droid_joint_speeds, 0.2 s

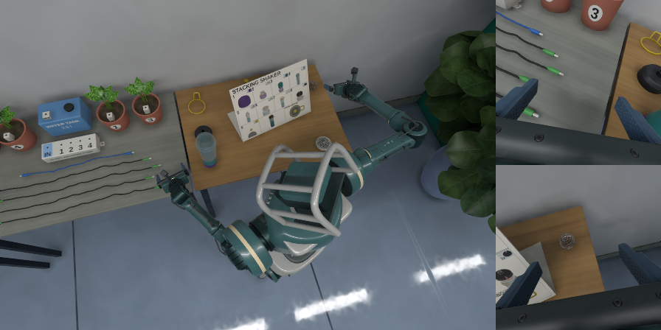R joints 85 106 -104 98 -121 29 39, 404 -657 993, 67 -33 -67, -44 -90 0, 110. L joints 9 -2 10 106 16 -64 159, 559 246 911, 80 -15 -58, -17 -99 1, 110. Torso joints 451. Base. Camera -18 300 2194, 28 -26 -93, -62 -78 3

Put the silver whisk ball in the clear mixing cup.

[-0.21, -0.44, -0.40, -0.67, 0.16, -1.06, -0.22, 0.00, -0.01, 0.00, 0.00, 0.01, 0.01, 0.00, 0.00, 0.00, 0.000, 0.000, 0.000, 0.00]
